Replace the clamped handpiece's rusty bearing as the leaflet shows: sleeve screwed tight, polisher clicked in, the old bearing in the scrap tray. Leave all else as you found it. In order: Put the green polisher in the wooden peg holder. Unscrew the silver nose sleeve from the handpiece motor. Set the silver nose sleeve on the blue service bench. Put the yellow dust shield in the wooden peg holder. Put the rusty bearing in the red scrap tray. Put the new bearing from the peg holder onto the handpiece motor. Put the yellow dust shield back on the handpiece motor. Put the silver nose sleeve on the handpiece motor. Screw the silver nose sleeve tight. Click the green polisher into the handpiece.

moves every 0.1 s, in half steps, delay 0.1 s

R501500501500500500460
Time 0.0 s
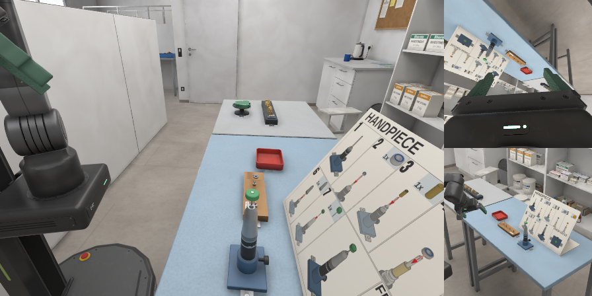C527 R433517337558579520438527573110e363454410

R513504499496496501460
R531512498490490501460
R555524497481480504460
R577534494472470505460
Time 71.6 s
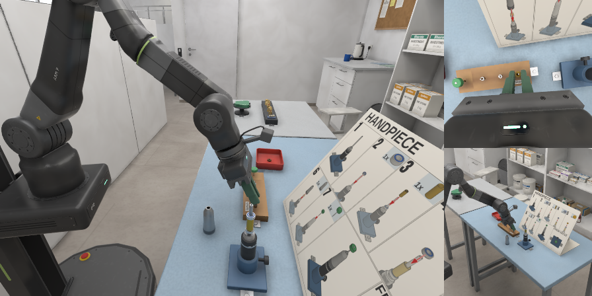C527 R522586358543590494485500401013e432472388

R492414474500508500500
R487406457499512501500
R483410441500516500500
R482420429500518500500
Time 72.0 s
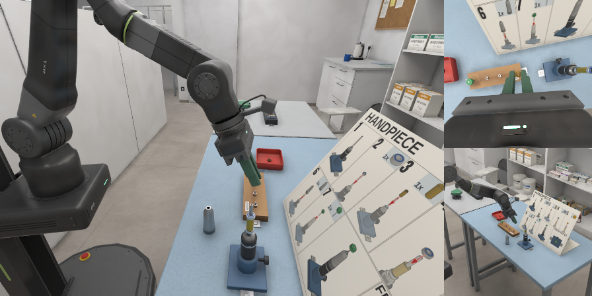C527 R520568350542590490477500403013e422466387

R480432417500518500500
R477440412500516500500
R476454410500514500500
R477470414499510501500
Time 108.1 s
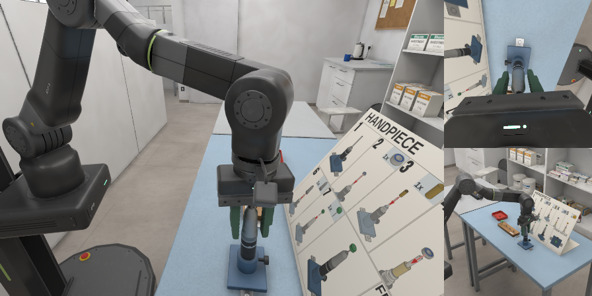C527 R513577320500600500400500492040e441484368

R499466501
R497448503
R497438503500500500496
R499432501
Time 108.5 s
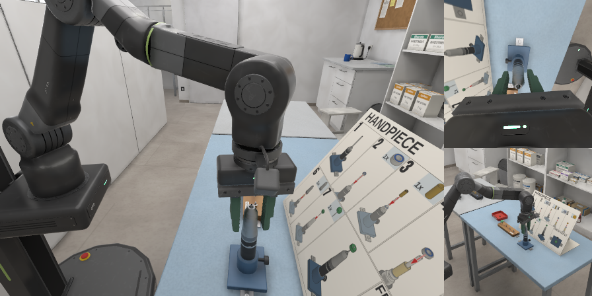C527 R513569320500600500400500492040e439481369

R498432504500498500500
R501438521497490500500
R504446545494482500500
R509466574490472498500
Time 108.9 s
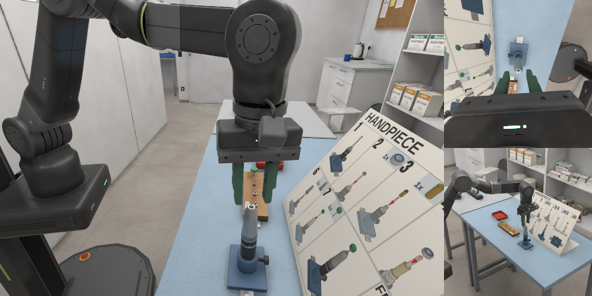C527 R513556323500600499401500487036e435478373

R511486591489464497500
R514502599487454495500
R515510598487448495500
R514516597486440491500
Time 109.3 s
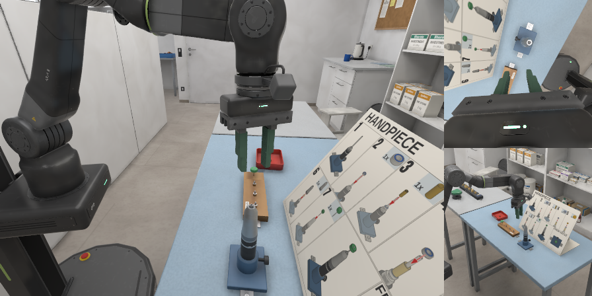C527 R516554342504599491409500459036e431472385

R515520595486436488500
R515522592486434488500
R517528588486434485500
R517534588489434483500
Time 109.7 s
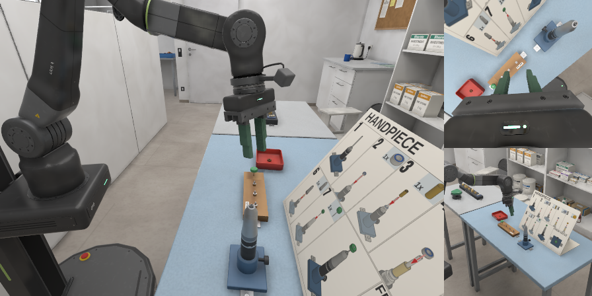C527 R520559363518597486438500421036e426468394

R517538591492436483500
R516546590496440484500
R514556585498446486500
R512566574499456487500
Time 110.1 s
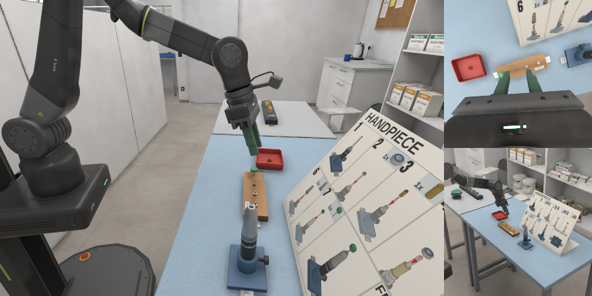C527 R524568382535594493480500402036e425467400

R508574561500464489500
R504572540502472490500
R502564520502480493500
R498548507502490496500
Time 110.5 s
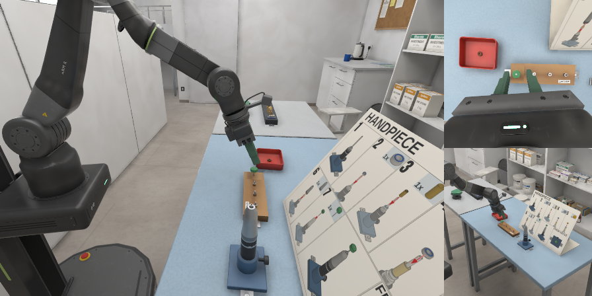C527 R526584393542591502506500400036e431471402

R497534503
R497520500
R499514499500500500500
R499506499
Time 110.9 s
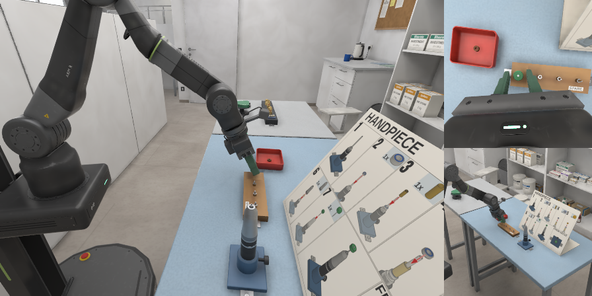C527 R526591394543590504509500400036e435474402

hold
R499498501
hold
R499498501500500500464
R497498500
hold
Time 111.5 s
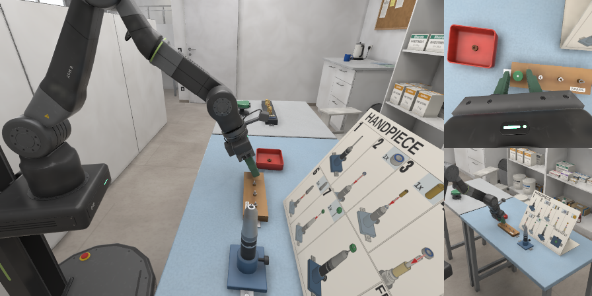C527 R526591394543590504509500400036e435474402

hold
hold
hold
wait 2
R500488500
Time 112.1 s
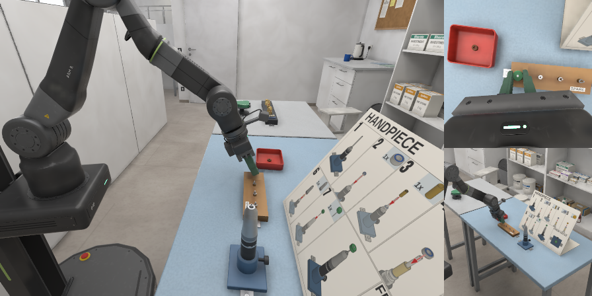C527 R526591394543590504509500400020e435474402

R500478500
R497472500
R497470500
R499454496500502500500
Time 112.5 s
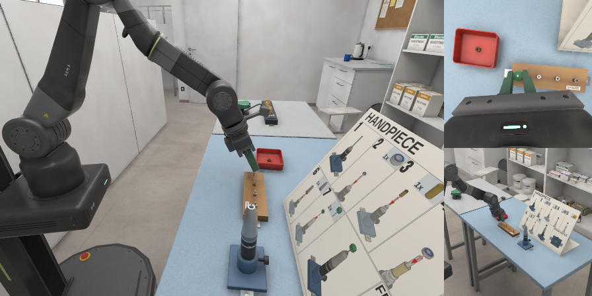C527 R526586394543590504509500400020e432472402

R498436489500506500500
R492420471500508500500
R489412453501510501500
R486414436501514501500
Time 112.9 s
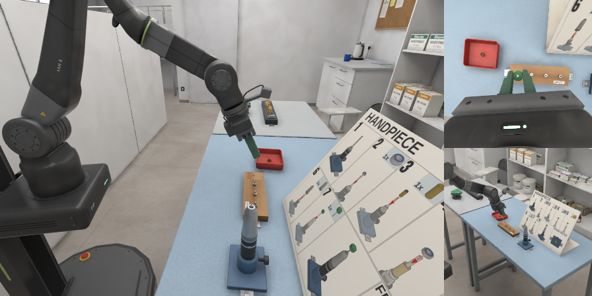C527 R525570388543590502503501400020e423466399

R485424423501516501500
R486436415501518501500
R483444409501520501500
R482450405501522501500
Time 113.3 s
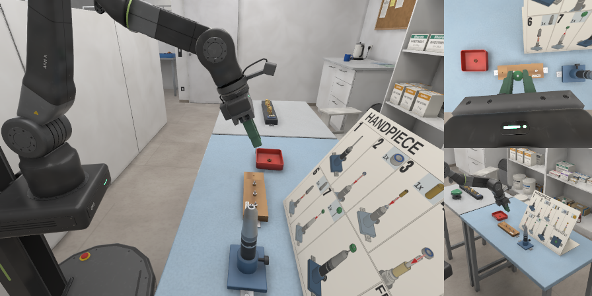C527 R522556370542591498490502401020e417463394

R479454402503522500500
R481462400503522500500
R479466399501520501500
R481472398501518501500
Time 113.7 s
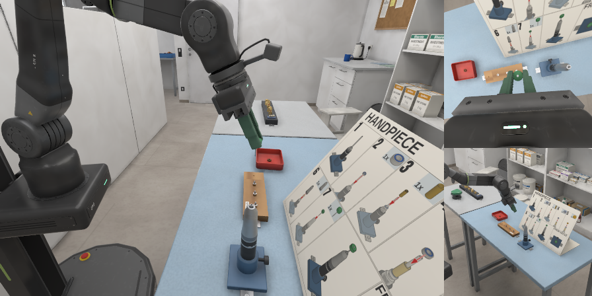C527 R518548348541591493474504404020e414462387

R479478396500516500500
R479488399500514500500
R480500406500512500500
R487518430500508500500
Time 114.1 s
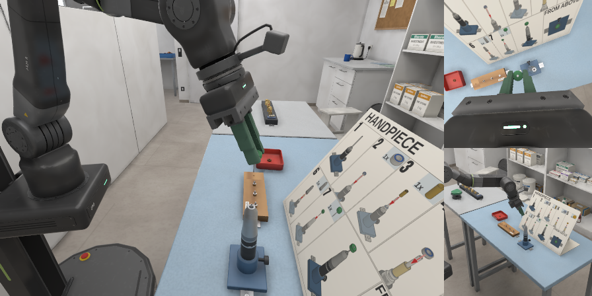C527 R515545326540591490464505407020e416464379

R490532457500506500500
R495530483
R497520497
R497510503
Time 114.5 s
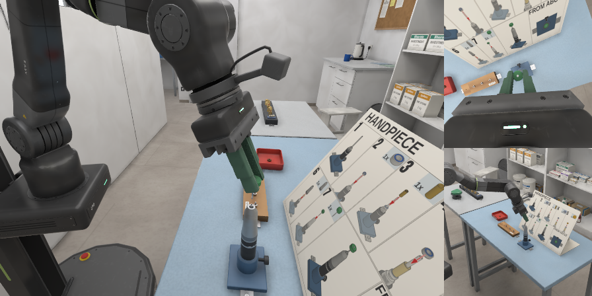C527 R514551320539591489462505408020e419466376

hold
hold
hold
R497500503
R497504503
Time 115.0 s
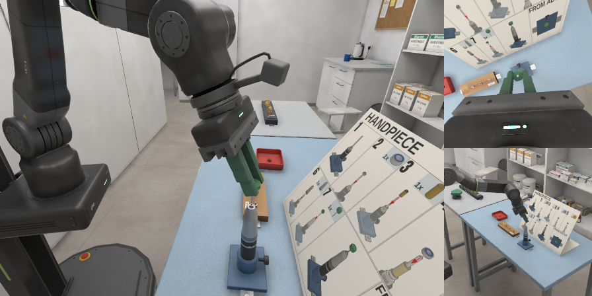C527 R514552320539591489462505408020e419466376

R499506501
R499504501
R497504503
R497504503
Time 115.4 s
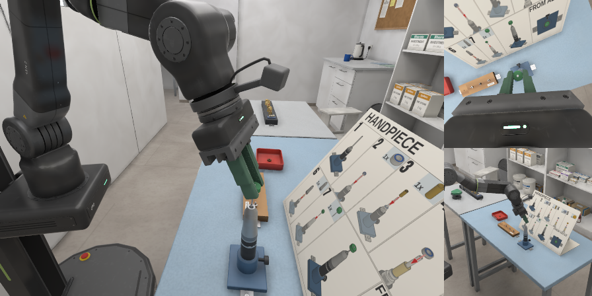C527 R514554320539591489462505408020e419467376

R497502503
hold
hold
R497498503
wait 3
R496498504
hold
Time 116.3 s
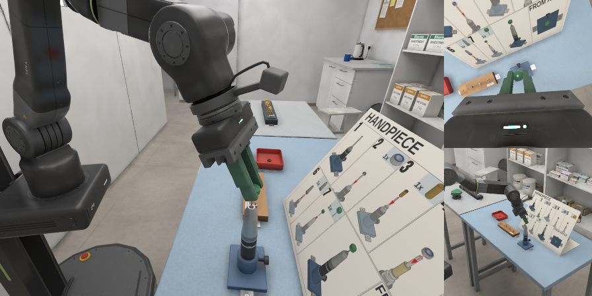C527 R514554320539591489462505408020e419466376

hold
R496506504
R496516504
R497518503
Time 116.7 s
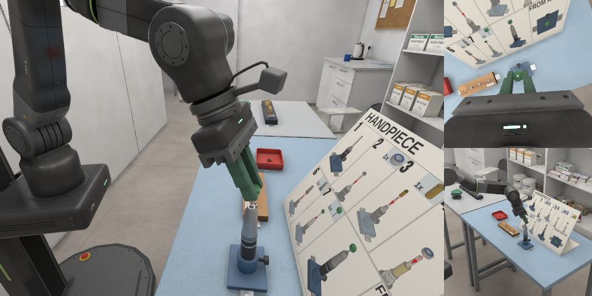C527 R514555320540591488462505408020e420467376

R497514503
R497514503
R497518503
hold
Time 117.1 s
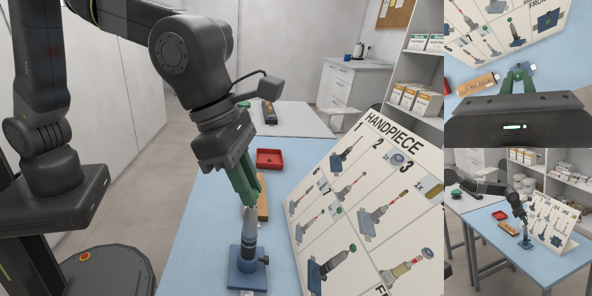C527 R513557320540591488462505408020e420467376

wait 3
R497510503
R497502503
R497498503
R497494503
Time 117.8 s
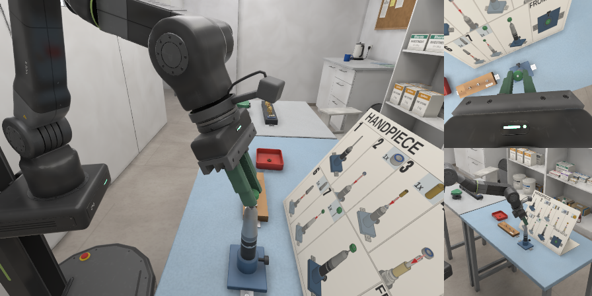C527 R514557320539591489462505408020e420467375

R497492503
hold
hold
R497492503500500500516
hold
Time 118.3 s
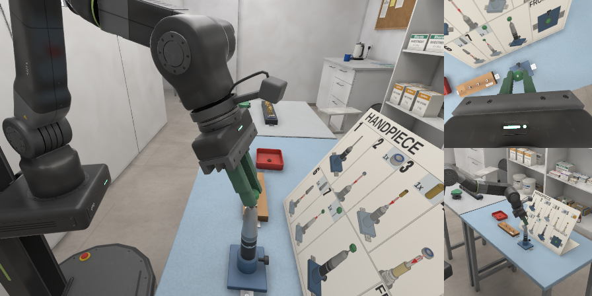C527 R514557320539592489462505408020e420467375

hold
hold
hold
hold
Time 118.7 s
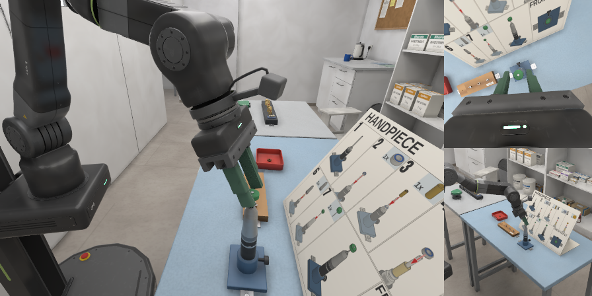C527 R513556320539592489462505408036e420467376

R494490503
R486474505
R473456512
R457440518
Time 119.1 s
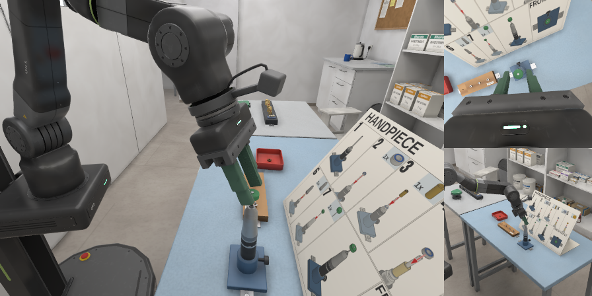C527 R512553321539592489462505408036e416465377

R453438523
R453448523
R463462519500500500500
R471474513
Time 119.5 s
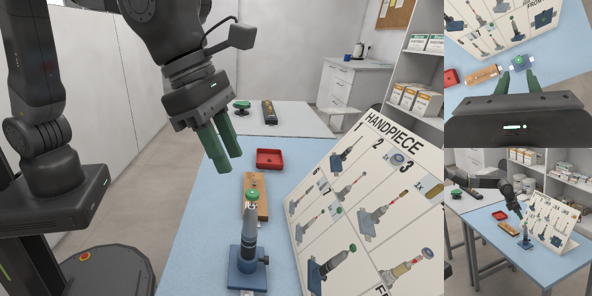C527 R502541325539591489462505408036e405459382

R483486508
R493494504
hold
hold
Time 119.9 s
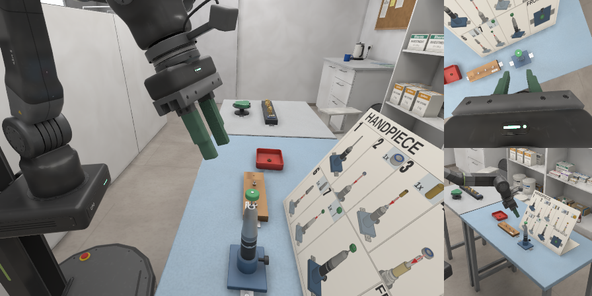C527 R500539326539591489462505408036e403459383

hold
hold
hold
hold
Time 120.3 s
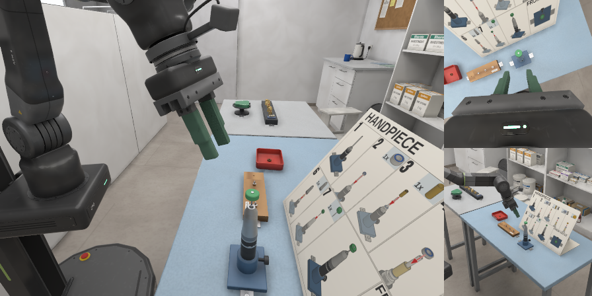C527 R500539326539591489462505408036e403459383

hold
R497498503
hold
hold
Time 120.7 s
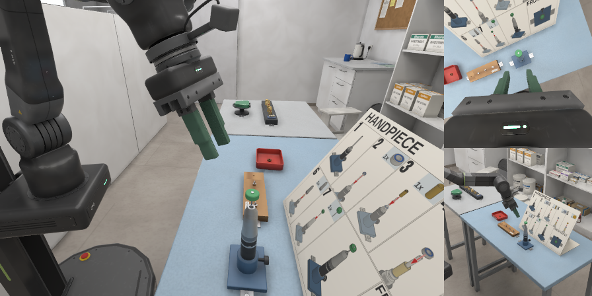C527 R500539326539591489462505408036e403459383

done
